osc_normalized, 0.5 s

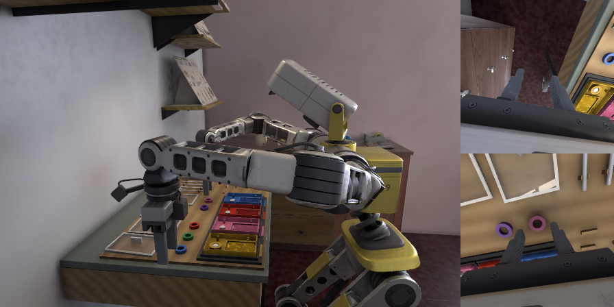R 476 -193 59, 0 0 -100, -7 -100 0, 46. L 473 369 138, -1 0 -100, -7 -100 0, 46. Base. Camera 296 911 479, 8 -97 -24, -100 -8 -2

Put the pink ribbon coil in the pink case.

[-0.008, 0.004, -0.137, 0.000, 0.000, 0.000, 0.17, 0.000, 0.000, 0.000, 0.000, 0.000, 0.000, 0.17, 0.000, 0.000, 0.000]
